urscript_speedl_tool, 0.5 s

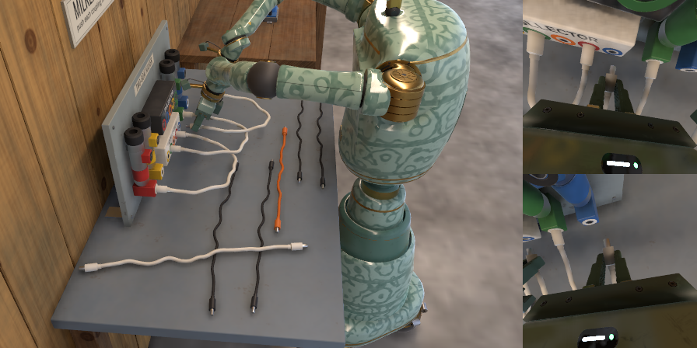R -159 877 1500, -42 91 4, 8 0 100, 17. L -193 902 1335, -42 91 4, 9 0 100, 17. Base. Camera 983, 1 64 77, 100 -1 0

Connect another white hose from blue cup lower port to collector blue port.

speedl(in_tool([0.000, 0.000, 0.000, 0.00, 0.00, 0.00]), a=5) # right
rq_move(255) # right
speedl(in_tool([0.031, -0.012, 0.016, 0.00, 0.00, 0.00]), a=5) # left
rq_move(255) # left
set_base([0.000, 0.000, 0.000])
